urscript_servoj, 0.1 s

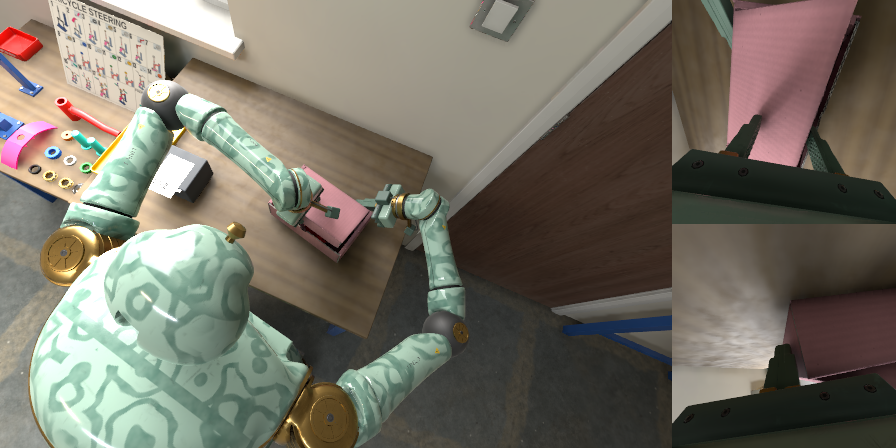R joints 84 33 -70 74 -87 81 -92, 599 -75 826, -11 76 -64, -99 -14 1, 0. L joints 117 19 -95 116 113 -103 36, 479 23 889, 30 -2 -95, -95 7 -30, 61. Torso joints 183. Base. Camera 191 -155 1641, 36 12 -93, 53 -84 10
servoj([1.4603, 0.5749, -1.2295, 1.2983, -1.5220, 1.4191, -1.6032]) # right
rq_move(255) # right
servoj([2.0382, 0.3325, -1.6625, 2.0298, 1.9639, -1.7911, 0.6305]) # left
rq_move(113) # left
set_torso([0.183])
set_base([0.000, 0.000, 0.0000])

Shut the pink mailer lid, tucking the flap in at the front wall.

servoj([1.4612, 0.5738, -1.2298, 1.2957, -1.5216, 1.4210, -1.6050]) # right
rq_move(254) # right
servoj([2.0285, 0.3329, -1.6616, 2.0168, 1.9712, -1.7871, 0.6147]) # left
rq_move(132) # left
set_base([0.000, 0.000, 0.0001])
